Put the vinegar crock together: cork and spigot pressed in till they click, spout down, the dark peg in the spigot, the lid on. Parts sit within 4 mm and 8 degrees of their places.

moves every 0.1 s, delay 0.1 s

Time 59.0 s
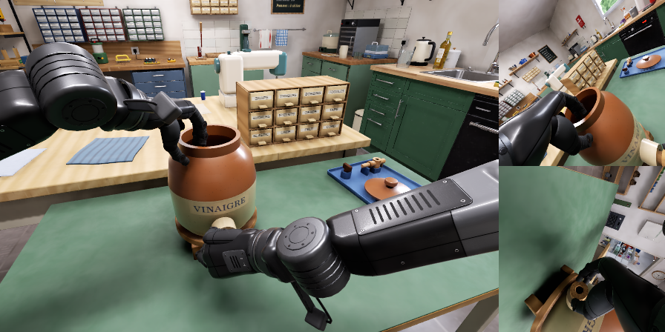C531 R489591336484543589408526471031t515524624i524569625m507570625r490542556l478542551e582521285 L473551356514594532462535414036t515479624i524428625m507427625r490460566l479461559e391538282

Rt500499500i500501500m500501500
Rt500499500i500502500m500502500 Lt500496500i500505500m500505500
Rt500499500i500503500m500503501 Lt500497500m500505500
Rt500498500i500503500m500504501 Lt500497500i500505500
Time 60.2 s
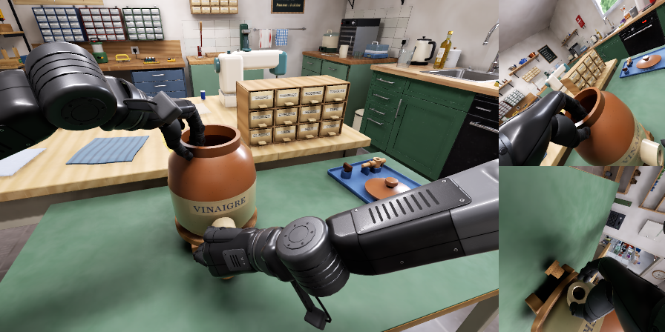C531 R489591336485543589408526472045t515517625i524576626m506579626r490540563l478540557e582521285 L473551356514594532462535414010t515465624i524440625m506440626r490460566l479461559e391538282

Rr500500502l500500501 Lt501493498i499505498m500505498
Lt502479491i498513495m500513494r500500498l500500498
R501499499 Lt504467482i497519492m499519490r500500497
Rl501499501 Lt505465480i496519491m499519489l501500497
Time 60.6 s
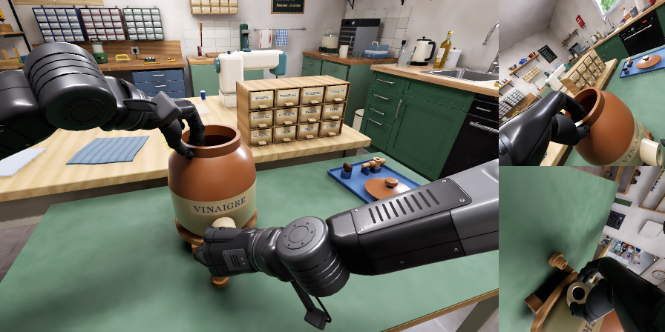C531 R489591336485543589408526472044t515517625i524576626m506577626r490540566l478540559e582521285 L473551356514594532462535414006t515462624i524441625m506441625r490460566l478461559e391538282

R502499495 Lt505464480i496519492m499519490r500500497
R503499489 Lt506463479i496521491m501521489r500500497l501499498
R504499486499499500500 Lt507462477m503521488l501499498
R504499488499497499500 Li496521490r500500497l500500498
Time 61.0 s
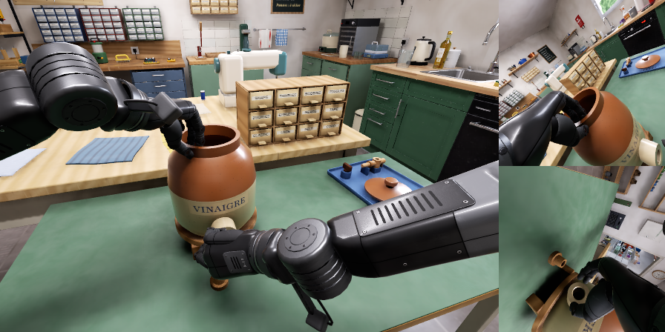C531 R489591335485543589408526472044t515517625i524576626m506577626r490540566l479539559e583521285 L473551356514594531461534414004t514461623i523442625m503442625r490460562l479460556e391538282

R504500492498494497500 Ll500500498
R503500495497490496500
R502499497497490495500 Lr500499497l500499498
R502499498497491496500
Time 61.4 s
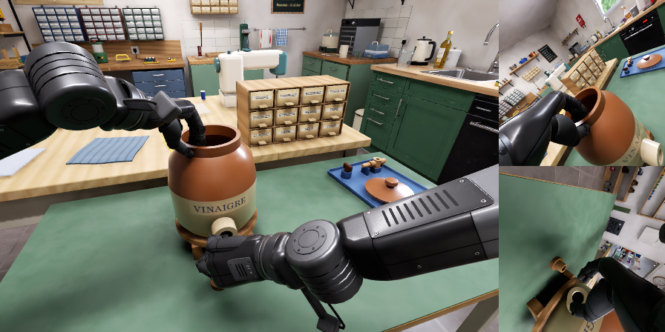C531 R490592331480546587411528465044t515517625i524576626m506577626r490540566l479539560e584518282 L473551356514594531462534414004t517461623i529443625m507442625r490460559l479460553e391538282

R501499498498494497500
R501499499
Lr500499499l500499499
hold
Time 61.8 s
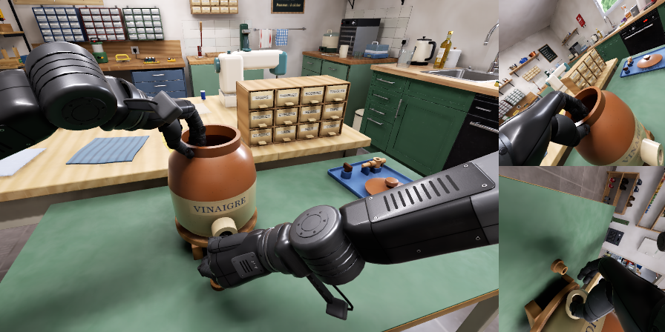C531 R490592331474549583415530456044t515517625i524576626m506577626r490540566l479539560e582514281 L473551356514594531462534414004t517461623i529443625m507442625r490459557l478459552e391538282

hold
Rt500506500i500494500m500494500 Li490522489r499498499
Rt500511500i500488500m500488500
Rt500512500i500488500m500487500
Rt500506500i500498500m500495500
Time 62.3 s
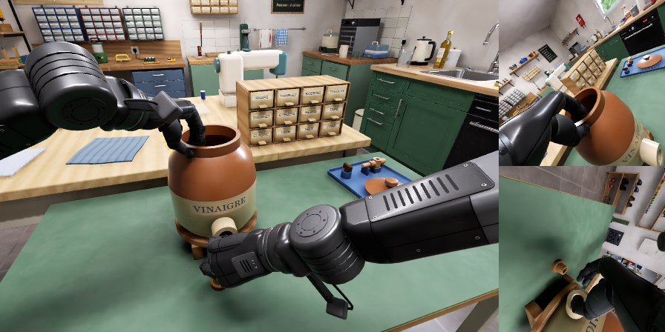C531 R490592331474549583415530456030t515524625i524568626m506569626r490540566l479539560e582514281 L473551356514594531462534414004t516461623i526442625m507442625r490457556l478458551e391538282

Rt501511497i499494498m500494497r500501499l500500499
Rt500501500i500497500m500497500r500501500l500500501
Rt500503499i500498499m500497499l500500501
Rt501516495i499493498m500492497r500500499l500500499
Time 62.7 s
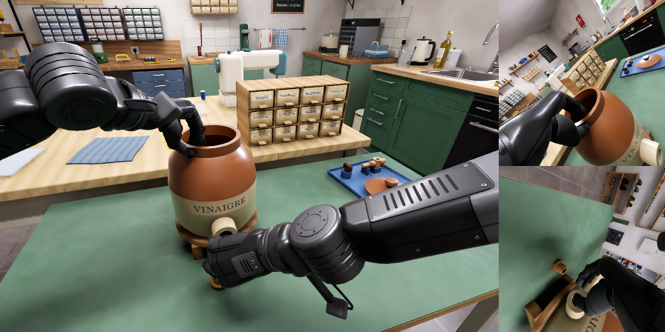C531 R490592331474549583415530456015t516532624i523562625m506562625r490541566l479539560e582514281 L473551356514594531462534414004t516461623i526442625m507442625r490457556l478458551e391538282

Rt500499500i500499500m500499500r500499500l500500499
Rt500504499i500498500m500498500
Rt501512496i499493498m500494498r500500498l500501498
Rt500498501i500501500m500501500r500500501l500500501
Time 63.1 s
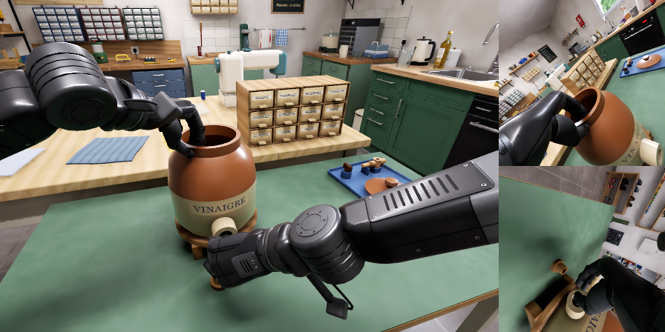C531 R490592331474549583415530456008t516537622i523560624m506559624r490540566l479539559e582514281 L473551356514594531462534414004t516461623i526442625m507442625r490457556l478458551e391538282

Rt501507498i500496499m500497499r500501499l500500499
Rt499488504i501505502m500507503r500500502l500500501 Lt505462478i493523488
Rl500500501
hold
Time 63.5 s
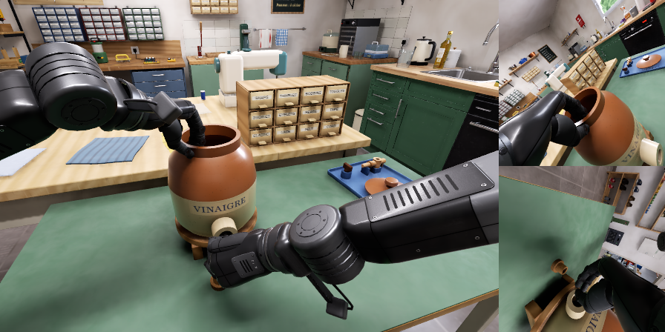C531 R490592331474549583415530456004t516539623i523558624m506558624r490540565l478539559e582514281 L473551356514594531462534414004t516461623i525442625m507442625r490457556l478458551e391538282

hold
L501500498
R500499501 L501501497
R499499504 L501502497
R498499507 L501503496
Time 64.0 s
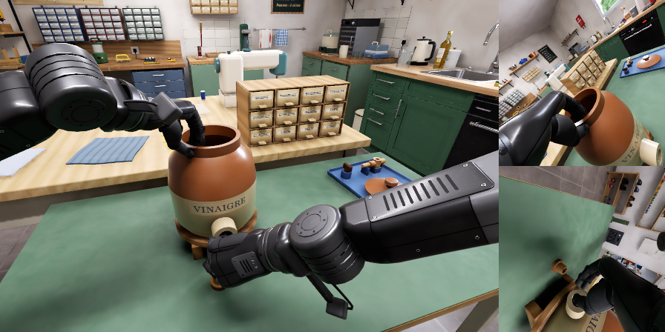C531 R490592331474549583415530456014t515533624i523561625m506562625r490540566l478539560e582514281 L473552356514594532462535414004t515461623i525442625m506442625r490457556l478458551e391538282

R498499508 L501504496
R498499507 L502504496
R498499506 Lt506464479
R499499506
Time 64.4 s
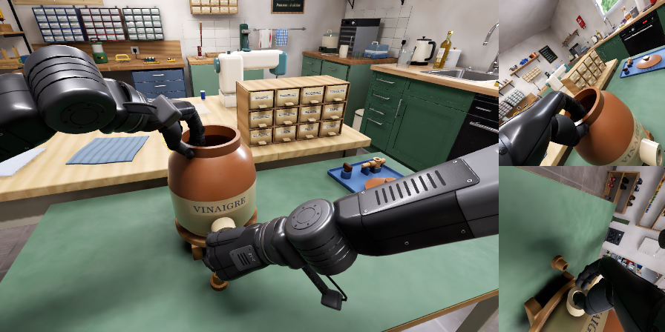C531 R489592334474549583415530456014t515533624i523561625m506562625r490540566l478539560e580514281 L473552355514594532462535415004t515460623i525441625m507442625r490457556l478458551e391539281

R499499506
R499498504
R500498504
hold
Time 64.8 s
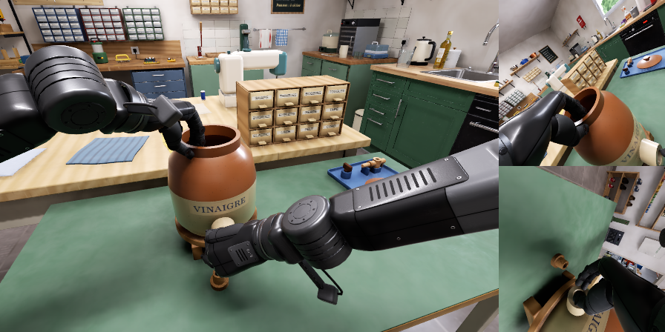C531 R489592336474550583416530456013t515533624i523561625m506561625r490540566l478539560e579514282 L473552356514594532462535414004t515460623i525441625m507442625r490457556l478458551e391539282

hold
R504498493t499499500 Lt503481492i497513495m499511495
R508497484 L501503496t500499500i500501500m500501500
R512497478499503501500m500500501 L501502496t500501500i500499500m500499500
R515495481497507503500 Lt500502500i500499500m500499500
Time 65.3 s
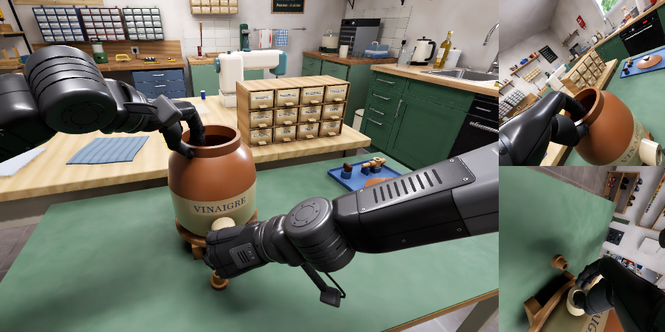C531 R490592333474549583416530456014t515532624i523561625m506562625r490540566l478539560e581514281 L473552355514594532462535415005t515460623i525440626m507440626r490457556l478458551e391539281

R515495488495512505500m500499500 L501500498t500503500i500500499m500499499
R514494494493515506500 L501498498t500503500i500499499m500499499
R514494498492517506500 L501492498t500510501i499493499m500493499r500501504l501502502
R515493500491518506500e505494493 L501485498t500515501i499486499m500486499l500501503
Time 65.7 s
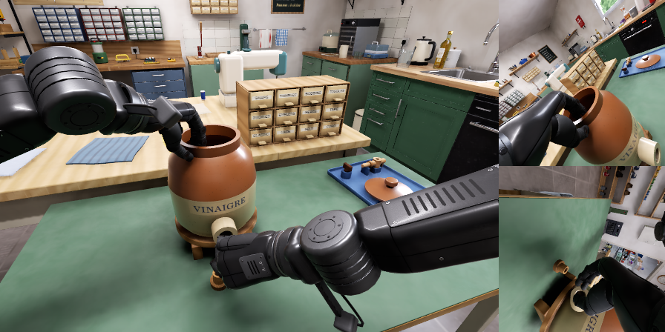C531 R495591329483553583409523466014t515532624i523561625m506561626r490540566l478539560e586514279 L473552355514594532462535414011t514463623i525437626m507438626r490457556l478458551e391539282

R516493501491519507500e505494493 L501476499t500514501i498486500m500488500r500502507l501502506
R517493502491519507500e505494493 L501472498t500509500i499494500m500494500l500500504
R517493502492518507500 L501473493500501501500i500501500r500500504l500501502
R517493502492518506500 L501478485501502503500t501502500m500501500r500500502l500500502
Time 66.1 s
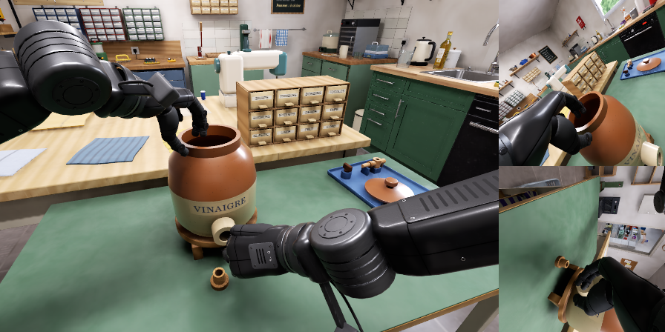C531 R501589329497562579402512487014t515532624i523561625m506561626r490540566l478539560e589512276 L473545355514594532462535414038t514477624i523423625m507425625r490459562l478460556e392536282

R516493502491518506500 L502488473502505506500r500500502
R516492502491518507500 L503496463503508508500
R516492503492518507500 L503504455503509510500r500500502l501500501e488495486
R517493503492518507500 L504508453503510511500r500501501
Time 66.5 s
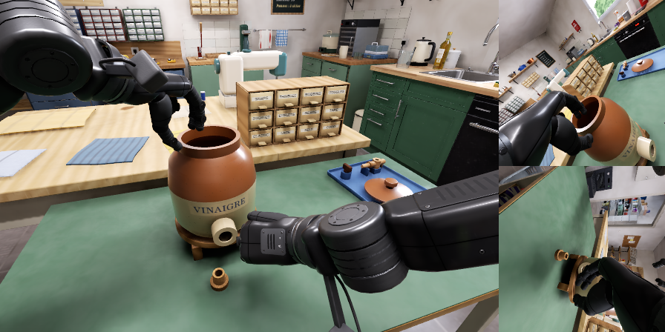C530 R508587330509571570400503509014t515532624i523561625m506561626r490540566l478539560e591510273 L473540347510594533455534418038t515479624i524426625m507426625r490459565l478460558e391533280

R517493503492518506500 L505514454503510512500l500500501
R517493503491518506500 L507521459503511512500l500501501
R516493503491518506500e505497494 L508528467503512512500
R517493504491518507500e509503496 L509532475503512512500
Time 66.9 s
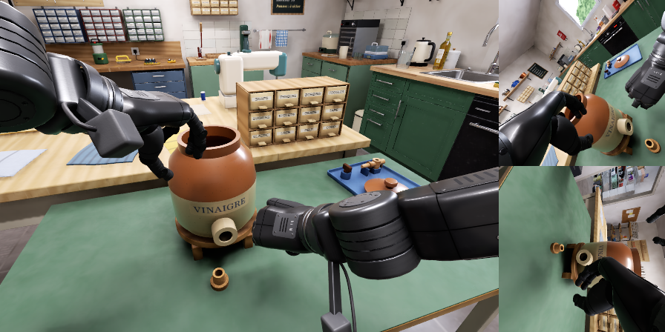C530 R515586331518579559405497532014t515532624i523561625m506561626r490540566l478539560e593508271 L475545330501593537440530426038t515480624i524426625m507426625r490460566l478460559e387532275

R517494503491518507500e510505497 L509537482504511512500
R518493503492518507500e511506497 L510540487504511512500
R518493503492518506500e511508499 L511544491503511512500
R518493503492518506500e510507498 L512545494503511511500
